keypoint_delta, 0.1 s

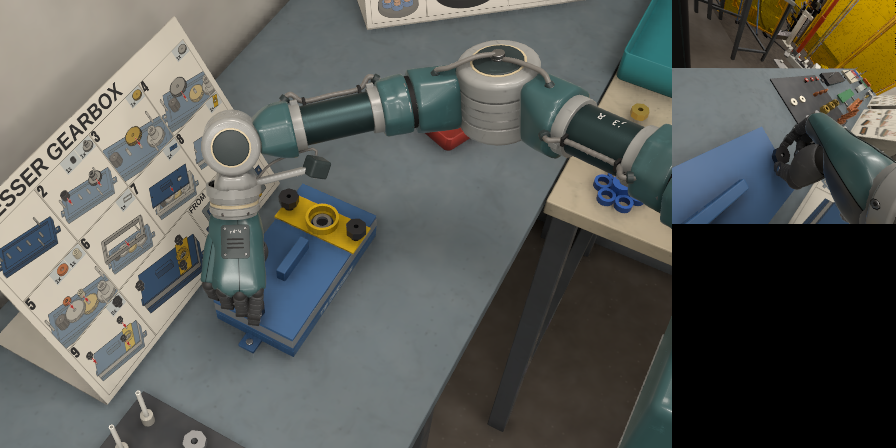R -104 972 615, 1 100 1, 2 1 -100, 8, tips 13 32 123, 16 66 125, 6 44 66, -10 41 59, -21 39 53. Base. Camera 1043, 0 79 61, 100 0 0

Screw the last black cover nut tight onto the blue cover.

R501498500509501489490501510t509543476i509454473m500500498r500500499l500501499 B500500500
